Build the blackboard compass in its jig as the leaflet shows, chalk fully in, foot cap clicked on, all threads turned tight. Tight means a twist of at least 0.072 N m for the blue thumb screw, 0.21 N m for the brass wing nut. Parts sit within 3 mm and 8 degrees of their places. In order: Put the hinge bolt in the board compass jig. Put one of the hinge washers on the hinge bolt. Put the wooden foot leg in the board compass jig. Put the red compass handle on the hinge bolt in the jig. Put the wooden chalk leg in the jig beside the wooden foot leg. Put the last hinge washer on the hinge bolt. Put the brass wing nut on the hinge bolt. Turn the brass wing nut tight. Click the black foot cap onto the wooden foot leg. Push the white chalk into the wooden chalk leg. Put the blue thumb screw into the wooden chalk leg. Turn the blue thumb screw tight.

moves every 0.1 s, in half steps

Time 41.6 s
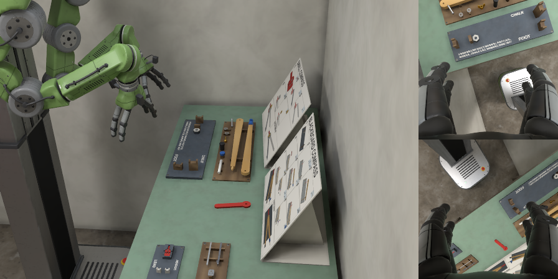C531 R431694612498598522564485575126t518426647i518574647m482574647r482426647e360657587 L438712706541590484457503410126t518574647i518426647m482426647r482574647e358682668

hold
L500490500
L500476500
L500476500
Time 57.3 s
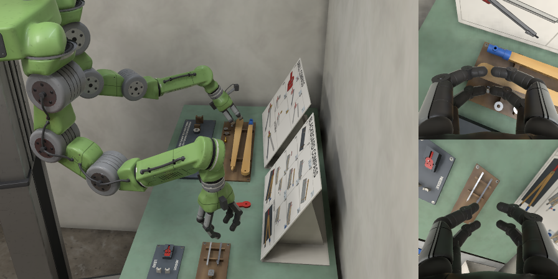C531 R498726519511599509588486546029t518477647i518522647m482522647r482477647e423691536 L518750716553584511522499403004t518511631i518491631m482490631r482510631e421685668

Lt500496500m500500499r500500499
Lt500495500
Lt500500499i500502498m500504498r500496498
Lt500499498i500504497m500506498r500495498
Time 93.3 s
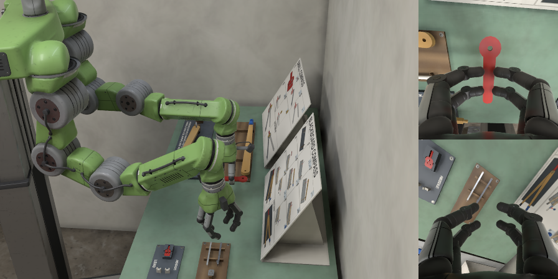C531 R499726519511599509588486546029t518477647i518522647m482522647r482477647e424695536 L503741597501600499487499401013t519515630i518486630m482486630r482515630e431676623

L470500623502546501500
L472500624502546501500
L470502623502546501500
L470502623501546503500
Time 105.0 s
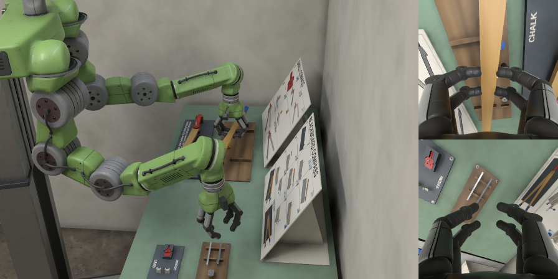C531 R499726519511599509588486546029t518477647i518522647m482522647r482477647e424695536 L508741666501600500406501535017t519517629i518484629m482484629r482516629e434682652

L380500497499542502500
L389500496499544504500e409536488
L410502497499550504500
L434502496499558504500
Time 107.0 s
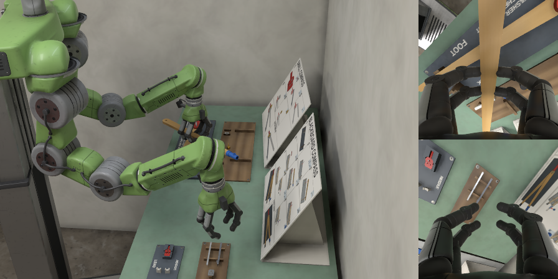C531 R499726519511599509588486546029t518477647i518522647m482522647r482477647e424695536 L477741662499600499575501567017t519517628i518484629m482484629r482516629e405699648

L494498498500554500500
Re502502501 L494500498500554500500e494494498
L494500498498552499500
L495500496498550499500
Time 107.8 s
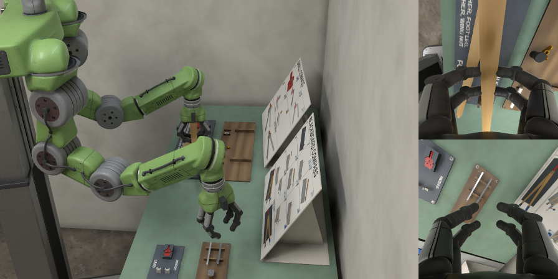C531 R499726519511599509588486546029t518477647i518522647m482522647r482477647e425695536 L476742661499600500600501504017t519517628i518484629m482484629r482516629e404701647

L496510499498518499500
L497502501500506500500
hold
hold
hold
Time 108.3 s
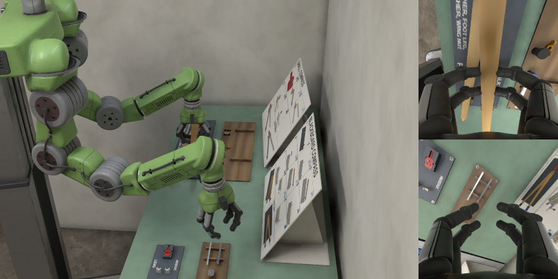C531 R499726519511599509588486546029t518477647i518522647m482522647r482477647e424695536 L475743661499600500600501499017t519517628i518484629m482484629r482516629e403702647

hold
hold
L500500500
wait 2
Lt499486492i501522487m501521488r501478486
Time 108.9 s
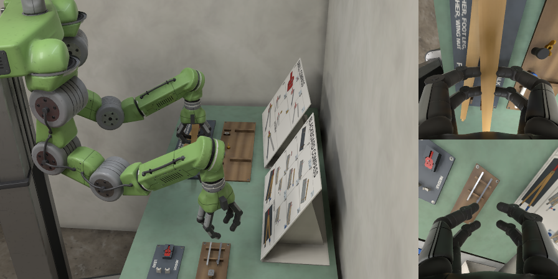C531 R499726519511599509588486546029t518477647i518522647m482522647r482477647e424695536 L476743661499600500600501499017t519517628i518484629m482484629r482516629e404702647

hold
L498500499
L498506499
L496510499
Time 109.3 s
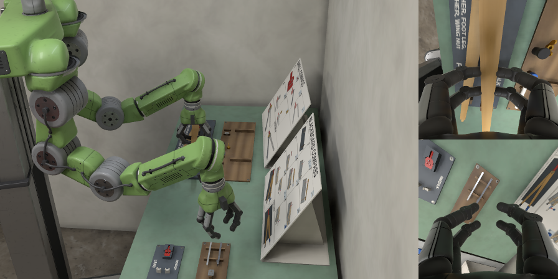C531 R499726519511599509588486546029t518477647i518522647m482522647r482477647e424695536 L476744661499600500600501499017t518517629i518484629m482484629r482516629e404702647

L496512499498500499500
L496510499
L498508499
L497510501
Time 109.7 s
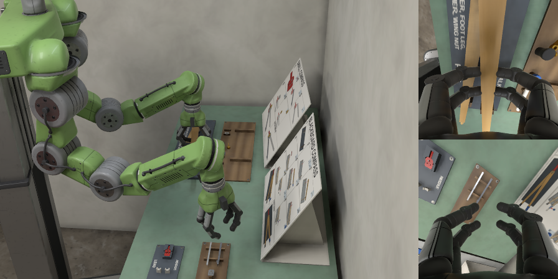C531 R499726519511599509588486546029t518477647i518522647m482522647r482477647e424695536 L475746661499600499600501499017t518517629i518484629m482484629r482516629e403704647

L498512499
L500514500
L500518500
L497518501
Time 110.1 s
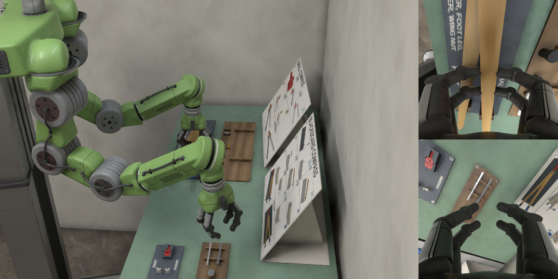C531 R499726519511599509588486546029t518477647i518522647m482522647r482477647e424695536 L476750661499600499600501499017t518517629i518484629m482484629r482516629e403705647

hold
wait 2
Lt500488493i501519489m501518490r501481489
Lt500495497i500509496m500508496r500491496
Lt500501500i500501500m500501500r500499500
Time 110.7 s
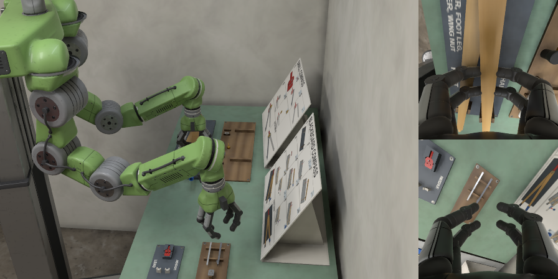C531 R499726519511599509588486546029t518477647i518522647m482522647r482477647e424695536 L475751661499600499600501499018t518517629i518484629m482484629r482516629e402706647

Lt500501500i500499500m500499500r500501500
Lt500502500i500499500m500499500r500501500
Lt500502500i500499500m500499500r500501500
Lt500504500i500496500m500496500r500504500
Lt500505501i500494500m500494500r500506500
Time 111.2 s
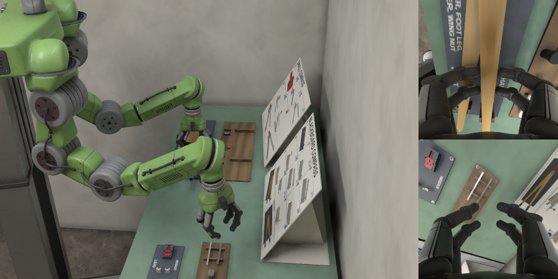C531 R499726519511599509588486546029t518477647i518522647m482522647r482477647e425695536 L475751661499600499600501499024t518521629i518481630m482481630r482519630e402706647

Lt500503501r500506500
Lt500501501r500503500
hold
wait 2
L498484499
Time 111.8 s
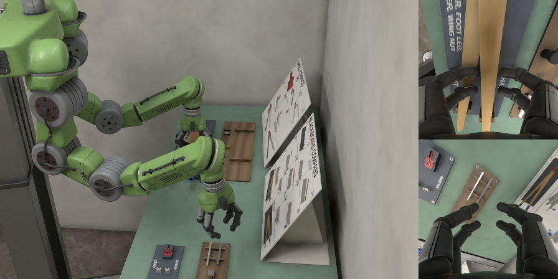C531 R499726519511599509588486546029t518477647i518522647m482522647r482477647e424695536 L475751661499600499600501499032t518524630i518476630m482476630r482524630e402706647

L497462501
L503444510501490498500
L508438520500476500500
L524454542500448500500
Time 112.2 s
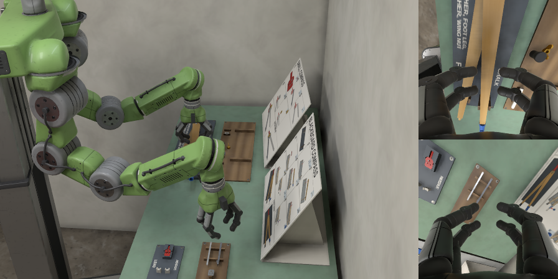C531 R498726519511599509588486546029t518477647i518522647m482522647r482477647e424695536 L476741662500600499600500506032t518524630i518475630m482476630r482524630e404701647

L539478566502420501500
L547494579502402501500
L551498581500398500500
L553498580501396498500
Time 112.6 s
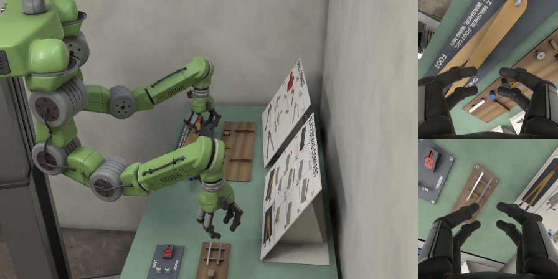C531 R499726519511599509588486546029t518477647i518522647m482522647r482477647e425695535 L486738677499600499577501564032t518524630i518475630m482476630r482524630e415694654

L552498575503396499500
L555498574503396499500
L556500570503400497500
L549518559503418497500
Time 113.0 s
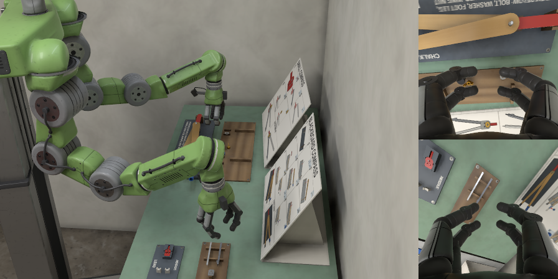C531 R498726519511599509588486546029t518477647i518522647m482522647r482477647e424695536 L496738690499600499523501597032t518524630i518475630m482476630r482524630e427686662

L534542541501442496500
L518554521501468498500
L506550508501486498500
L499532502
